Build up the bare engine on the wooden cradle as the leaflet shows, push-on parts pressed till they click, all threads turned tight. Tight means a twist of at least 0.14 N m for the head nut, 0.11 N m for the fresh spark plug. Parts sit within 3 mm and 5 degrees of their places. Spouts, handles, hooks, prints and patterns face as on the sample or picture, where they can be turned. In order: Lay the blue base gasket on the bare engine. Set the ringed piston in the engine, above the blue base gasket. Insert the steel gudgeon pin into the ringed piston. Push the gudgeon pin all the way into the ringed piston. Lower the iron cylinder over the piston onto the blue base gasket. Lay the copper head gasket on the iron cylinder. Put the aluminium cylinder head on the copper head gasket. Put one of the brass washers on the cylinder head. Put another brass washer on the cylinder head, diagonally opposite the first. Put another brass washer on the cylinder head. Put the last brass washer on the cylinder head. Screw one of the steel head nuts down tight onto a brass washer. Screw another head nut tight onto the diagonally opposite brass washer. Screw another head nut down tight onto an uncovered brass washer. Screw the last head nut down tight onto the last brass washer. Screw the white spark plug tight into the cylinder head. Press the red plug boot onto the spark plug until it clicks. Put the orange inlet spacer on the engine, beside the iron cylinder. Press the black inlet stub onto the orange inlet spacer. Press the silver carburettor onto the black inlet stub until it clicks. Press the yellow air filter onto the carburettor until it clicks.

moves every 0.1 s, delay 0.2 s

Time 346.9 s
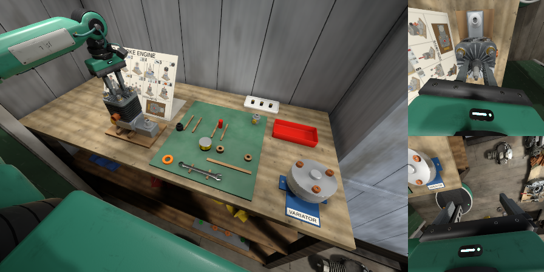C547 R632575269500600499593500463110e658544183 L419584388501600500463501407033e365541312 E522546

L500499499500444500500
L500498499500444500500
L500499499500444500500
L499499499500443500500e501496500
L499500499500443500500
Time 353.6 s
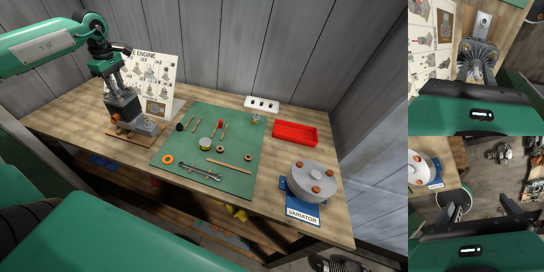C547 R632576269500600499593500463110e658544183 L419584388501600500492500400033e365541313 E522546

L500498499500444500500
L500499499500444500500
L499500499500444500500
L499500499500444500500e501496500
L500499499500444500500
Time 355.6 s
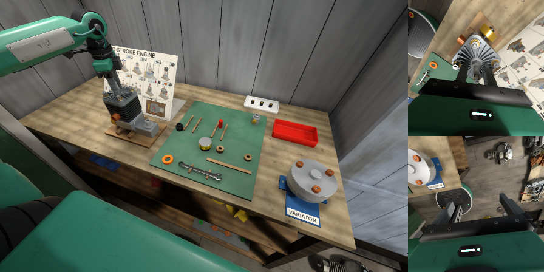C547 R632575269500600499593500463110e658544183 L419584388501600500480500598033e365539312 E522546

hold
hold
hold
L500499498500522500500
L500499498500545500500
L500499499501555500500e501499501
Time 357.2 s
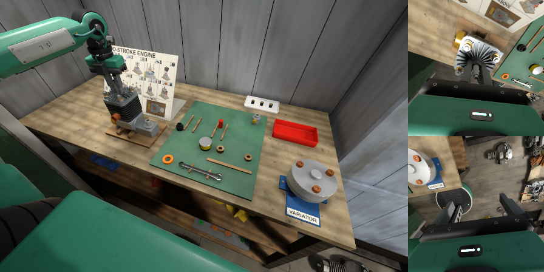C547 R632575269500600499593500463110e658544184 L419584388501600500594499467020e365540313 E522546

L502499500501556499500
L503499500501556499500e501499501
L503499500501557499500
L503499500501557499500
L503499499500556499500
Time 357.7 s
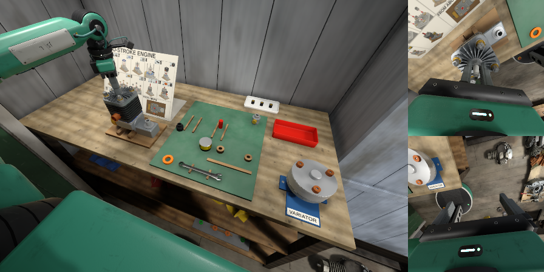C547 R632575269500600499593500463110e658544184 L418584388500600500522500403020e365541313 E522546

L504500499500556499500e501499501
L504500498500556499500e500497499
L504500498500557499500
L503500498500557499500
L503500498500556499500
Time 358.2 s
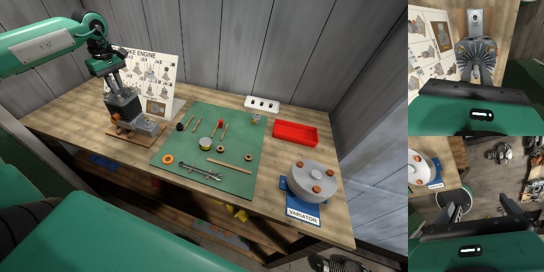C547 R632575269500600499593500463110e658544183 L418584388500600501430501429020e365541312 E522546

L503500497500556499500
L503500497500557499500e501499501
L502500497500553499513
L502500497500534499500
L501499498
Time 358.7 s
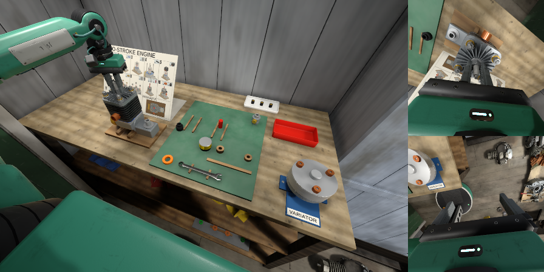C547 R632575269500600499593500463110e658544183 L419584388501600501402501520030e365541312 E522546

L500499499500502500500
L500499499500496500500
L500499499500478500500
L500499499499457500500
L499499499499446500500e501497501
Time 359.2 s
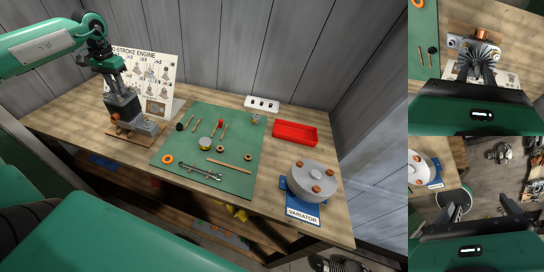C547 R632575269500600499593500463110e658544183 L419584388501600501402501520033e365542312 E522546

L499499499500444500500
L500499499500444500500
L500500498500444500500e501499501
L500499499500444500500
L500498499500444499500
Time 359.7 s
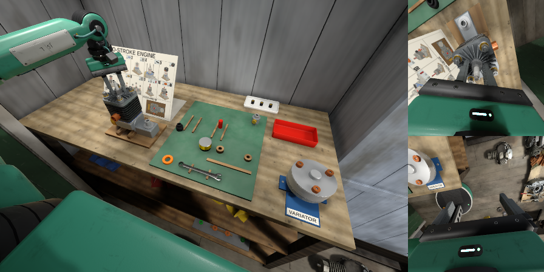C547 R632576269500600499593500463110e658544183 L419585388501600500429501429033e365542312 E522546

L500499499500444499500e500497499
L499500499500443500500
L500499499500443500500
L500499499500444500500
L500499499500444500500e501498501
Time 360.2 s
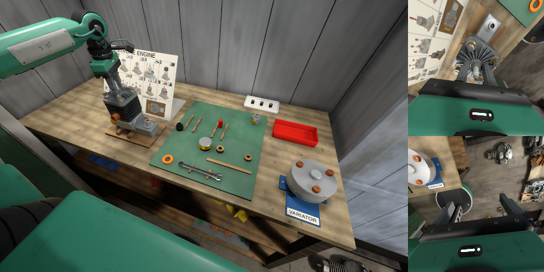C547 R632575269500600499593500463110e658544183 L419584388501600501523500403033e365541312 E522546

L500499499499444500500
L500498499500444499500
L500499499500444500500e500497499
L500499499500444500500
L500499499500444500500
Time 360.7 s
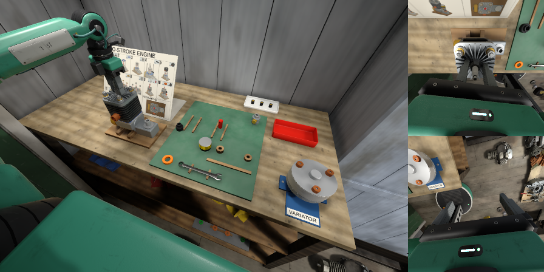C547 R632575269500600499593500463110e658544183 L419584388502600501594499467033e365541312 E522546

L499499499500444500500
L499499499499444500500e501495500
L500499499499444500500
L500499499500444500500
L500499499500444500500
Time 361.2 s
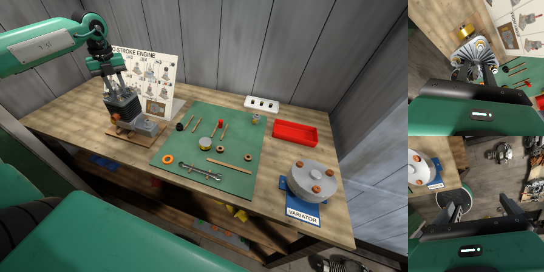C547 R632575269500600499593500463110e658544183 L419584388501600500579499562033e365539312 E522546

L500499499500444500500
L500499499500443500500e501496500
L500499498500447500500
L500498498500466500500
hold
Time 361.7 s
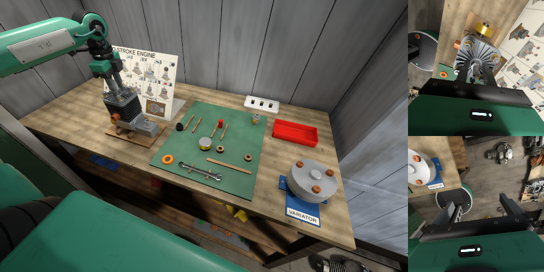C547 R632575269500600499593500463110e658544183 L419584388501600501491499600033e365539312 E522546

L499500499
L499500499500500500467
hold
L500499499
hold
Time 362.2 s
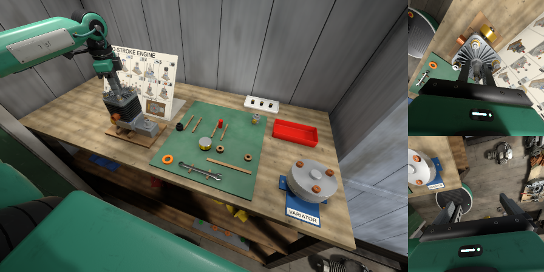C547 R632575269500600499593500463110e658544183 L419584388501600501479499598021e365539312 E522546

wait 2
L500499498500523500506
L500499498500546500500
L500499499500557500500e501498501
L500499499500557500500
L500499499501557500500
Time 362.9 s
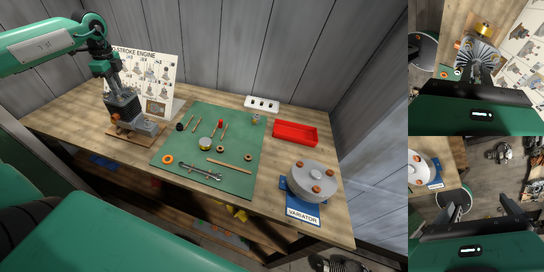C547 R632575269500600499593500463110e658544183 L419584388501600501521499598021e365540312 E522546

L500499499501557500500
L500499500501558500500e501499501
L501499500501558500500
L501499500501557500500
L501499500501557500500
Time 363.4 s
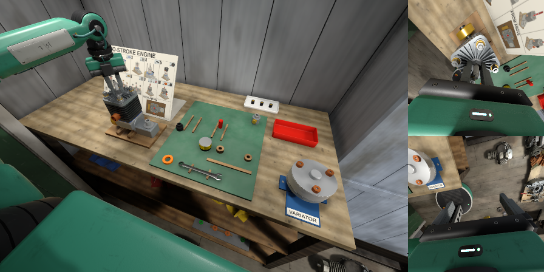C547 R632575269500600499593500463110e658544183 L419584388501600500594499533021e365540312 E522546

L501499500501558500500e501499501
L502499500501558500500
L502499500501557499500
L502499500501557499500
L502499499500558499500e501498501
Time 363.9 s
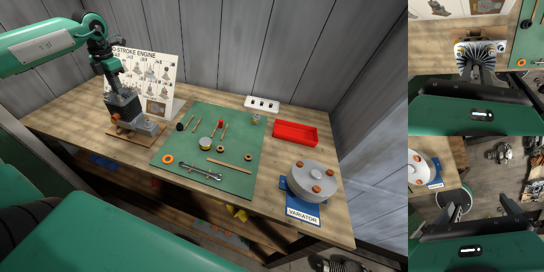C547 R632575269500600499593500463110e658544183 L419584388501600500570500429021e365541312 E522546

L502499499501558500500
L502499499501558500500
L502499499500557499500
L502499499500557499500e501499501
L502499499500556500506
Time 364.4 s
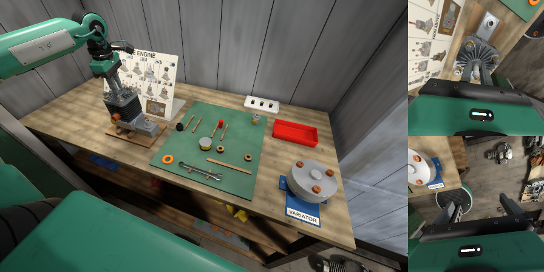C547 R632575269500600499593500463110e658544183 L419585388501600500475501403020e365542312 E522546

L502499499501547500500
L502499499500536499500
L502499499500530499500
L502499498501529500500
L502499498501529500500e501498501
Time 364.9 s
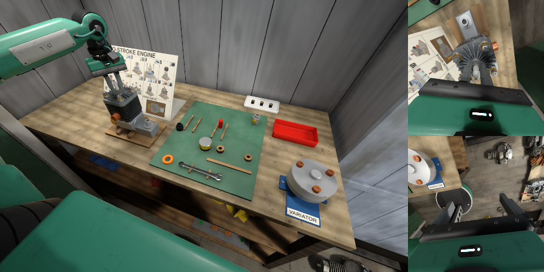C547 R632575269500600499593500463110e658544183 L419585388501600500417501444020e365542312 E522546

L502499498500528499500
L502499498500518499500
hold
hold
L500499499500500500500
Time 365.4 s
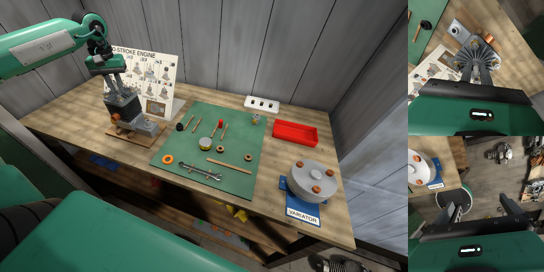C547 R632575269500600499593500463110e658544183 L419585388501600500402501482020e365542312 E522546

hold
hold
hold
L501499499500500500513
hold
hold
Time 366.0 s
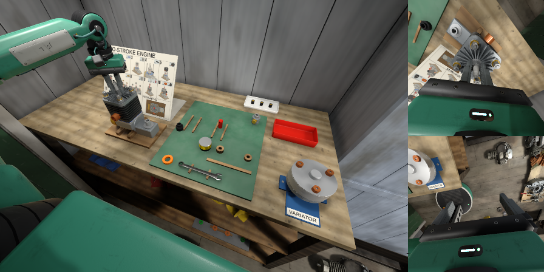C547 R632575269500600499593500463110e658544183 L418585388501600500402501482020e365542312 E522546

hold
L499499498500499500500
L500499498500482499500
L501499499500460499500
L501499499500446500500
L500499499500442500500e502497502
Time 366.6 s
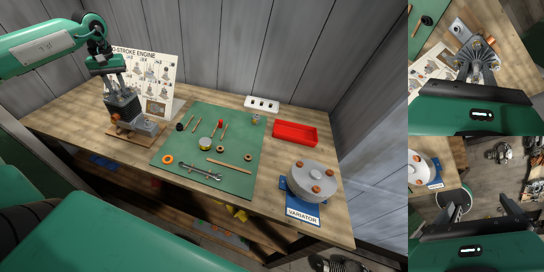C547 R632575269500600499593500463110e658544183 L419585388502600500410502457033e365542312 E522546

L500499499500442500500
L499499499500442500500
L500499499500442500500
L500499499500443500500e501498501
L500499499500460499500
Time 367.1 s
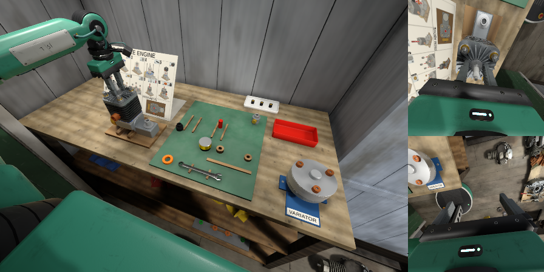C547 R632575269500600499593500463110e658544183 L419585388501600500492501400033e365542312 E522546

L500499499500482499500
L499499498
hold
hold
L500492499
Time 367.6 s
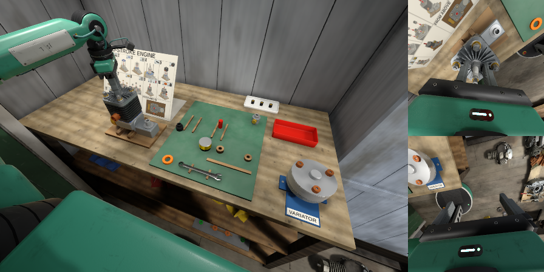C547 R632576269500600499593500463110e658544183 L419585388502600500527500404033e365542312 E522546

L500482499
L500470499
L501462498e506485504
L511458498
L525460499
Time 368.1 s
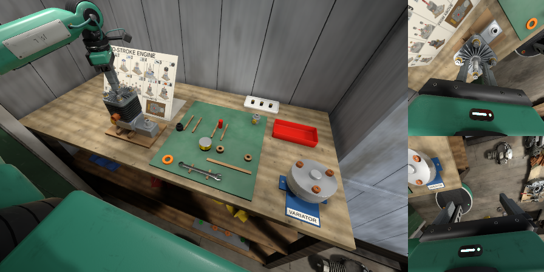C547 R632576269500600499593500463110e658544183 L419574387502600500527500404033e366539313 E522546

L541475500
L552493500
L556508501e527483522
L555514501e529484522
L554518500e530489523
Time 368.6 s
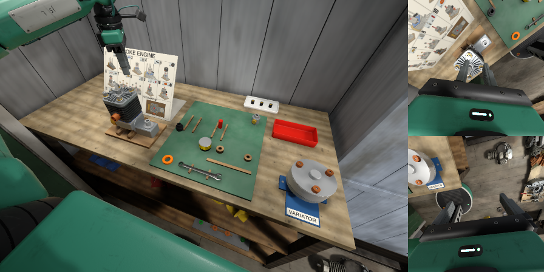C547 R632576269500600499593500463110e658544183 L437564388502600500527500404033e373531320 E522546

L553521500e531492523
L552523500
L551525501
L551526501
L550527501500501500496
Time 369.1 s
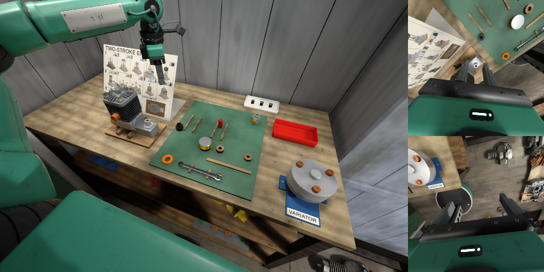C547 R632575269500600499593500463110e658544183 L465575389501600500527500404033e389524331 E522546

L549528501e540500521
L549529501
L548530501
L547532500
L545533501
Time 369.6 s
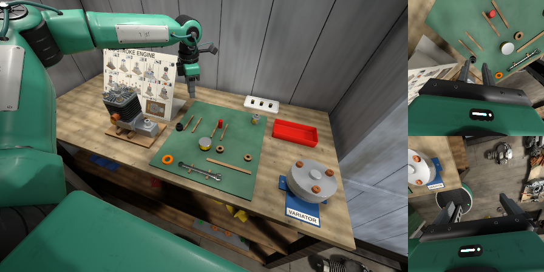C547 R632575269500600499593500463110e657544183 L491590390501600499526499404029e409525343 E522546

L544534501
L541535501e542515512
L536536500e540516510
L526531500
L515525500
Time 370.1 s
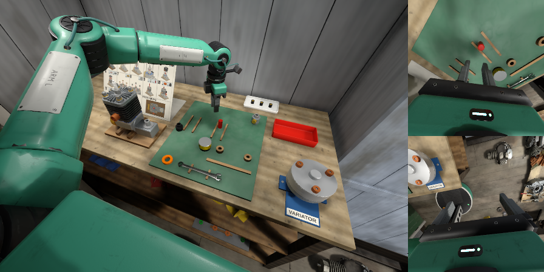C547 R632576269500600499593500463110e657544183 L516610391501600499526499404029e434533352 E522546

L506514501
hold
L499499499
hold
hold
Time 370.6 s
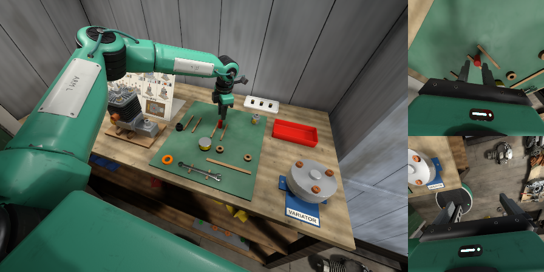C547 R631576269500600499593500463110e657544183 L520617391501600500526499404029e439537353 E522546

L498503498
L496508496501500500500
L496515496
L498520497
L499521499
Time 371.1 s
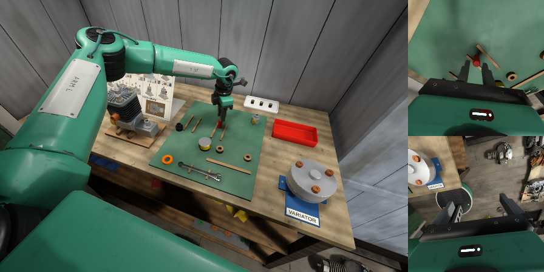C547 R632576269500600499593500463110e657544183 L520620390501600501526500404029e438538353 E522546

L499517500
L499509500
hold
L499499499
L499499499500500500471
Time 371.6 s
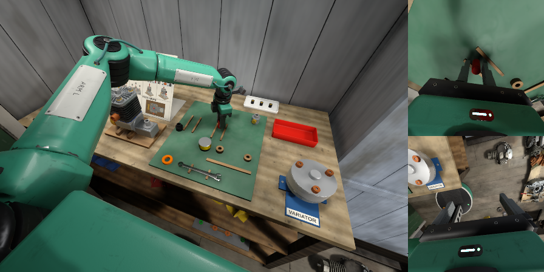C547 R632576269500600499593500463110e657544183 L520628390501600500527500404029e439542354 E522546

hold
hold
hold
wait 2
L498488499
L496477499
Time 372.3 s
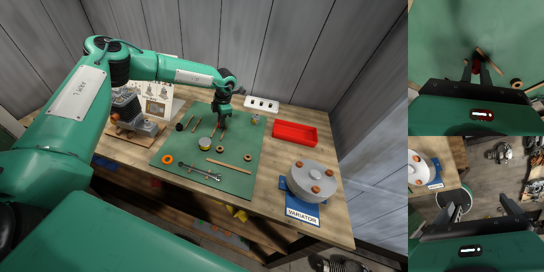C547 R632576269500600499593500463110e657544183 L520628390501600500527500404018e439542354 E522546

L487465499
L476460498500501500500e477480494
L464458498e466478491
L458461498500501500500e462481489
L454464498499502500500e459485487
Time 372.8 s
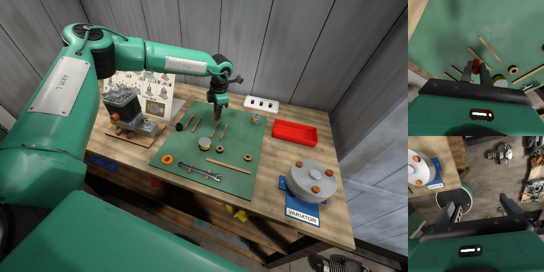C547 R631576269500600499593500463110e657544183 L511611390501600501526501403018e429533351 E522546

L453465498
L452466498500501500500
L451468498500501500500
L450469498500502500500
L450469498
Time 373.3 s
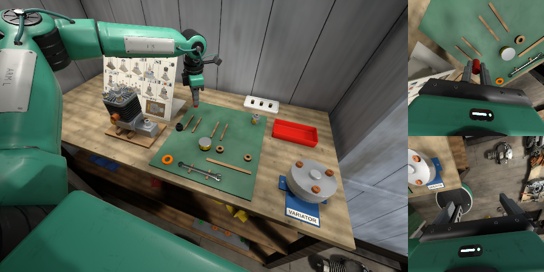C547 R632576269500600499593500463110e657544183 L487593389502600501523501403018e406527342 E522546

L450470497e465497479
L449471497499501501500e467498478
L449472498e469500478
L449473498500502500500e470503478
L448474498
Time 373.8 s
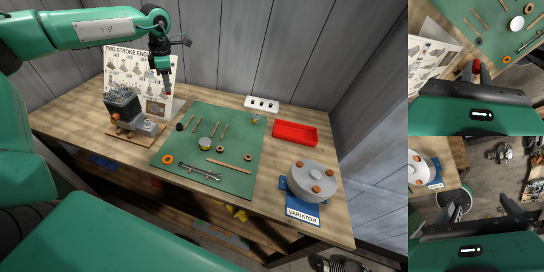C547 R632575269500600499593500463110e658544183 L462578388502600501521500402018e387526331 E522546

L447474497500501501500
L447476498500501501500
L447478498500502501500
L448482498
L451487498500501500500
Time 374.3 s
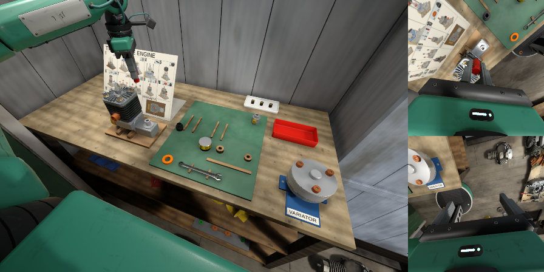C547 R632575269500600499593500463110e658544183 L435566387502600501518501402018e373531319 E522546

L463497498e487508487
L476505498
L489505499500501501500
hold
hold
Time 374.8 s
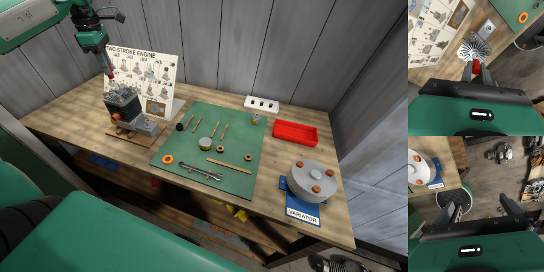C547 R632575269500600499593500463110e658544183 L418565386502600501516500401018e366536313 E522546

hold
hold
hold
L500500500
L501502502
L502503503
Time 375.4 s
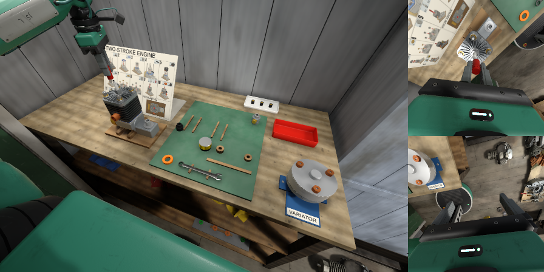C547 R632575269500600499593500463110e658544183 L418565386501600501516501401018e366536313 E522546

L502503503
L501503501
L500504499
L499505498
L499505499
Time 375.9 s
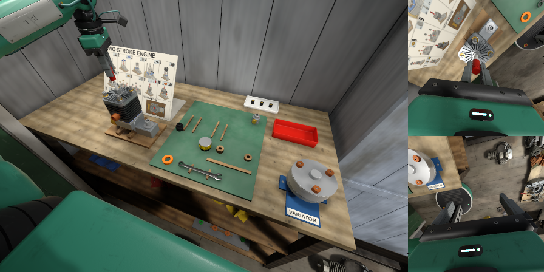C547 R632575269500600499593500463110e658544183 L419567388501600501516500401018e367536313 E522546

L500505499
L501505499
L500505499
L500505499
L500505499
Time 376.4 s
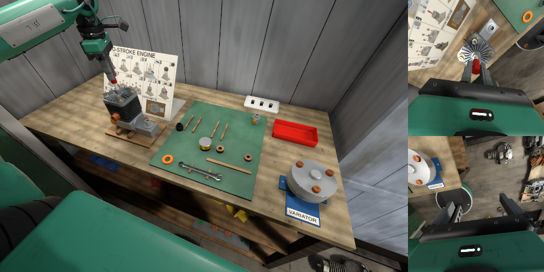C547 R632575269500600499593500463110e658544183 L419570388501600501516501401018e366537313 E522546

L500505499
L500505499
L500505499
L500505499
L500505499
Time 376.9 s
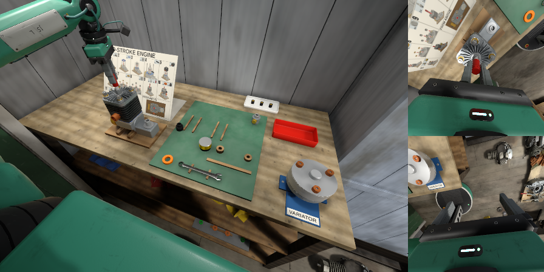C547 R632575269500600499593500463110e658544183 L419573388501600501516501401018e366538313 E522546

L500505499
L500505499
L500505499
hold
hold
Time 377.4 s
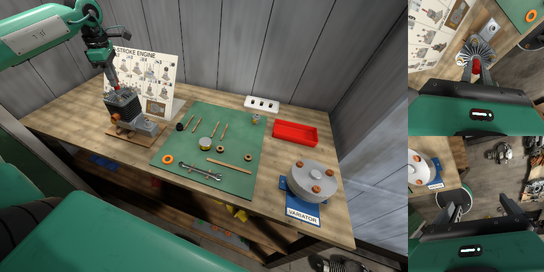C547 R632575269500600499593500463110e658544183 L419576388501600501516501401018e366539313 E522546

hold
L500505499
L500508499
L500511499
L500515500
L500518500
L499521500
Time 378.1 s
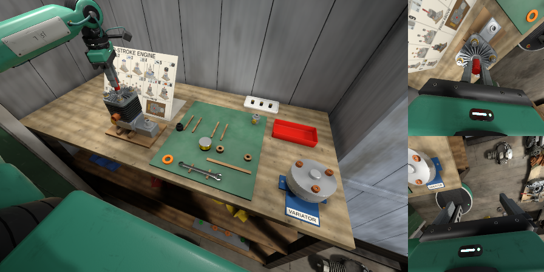C546 R632576269500600499593500463110e658544184 L419576388501600502516502401018e366539314 E522546

L499522500498500499500
hold
hold
L499516500
L499512500
L500508500
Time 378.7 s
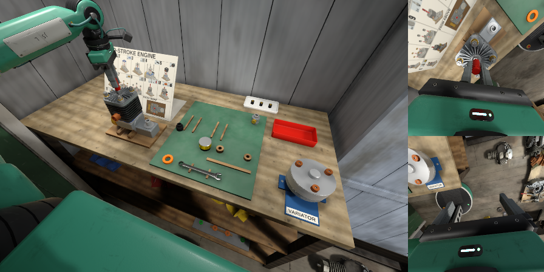C546 R632576270500600499593500463110e658544185 L419577389501600502516502401018e366540315 E522546

L500504500
L500502499
L500500499500500500511
hold
hold
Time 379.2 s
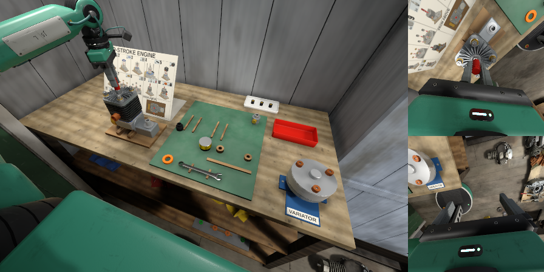C546 R632575270500600499593500463110e658543184 L419576388502600500516500401018e366540314 E522546

hold
hold
hold
hold
hold
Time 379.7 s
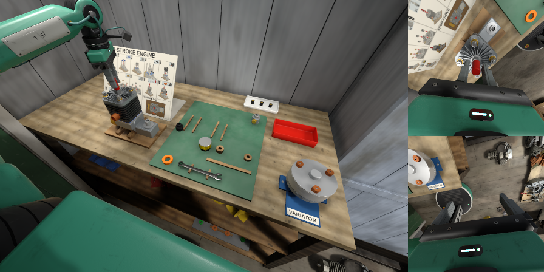C547 R632575269500600499593500463110e658544183 L419577388502600500516500401029e366540313 E522546

L500494499
L499488499e502491500
L499482499e503490501
L501478497
L510478489500502501500
L520482479500505502500
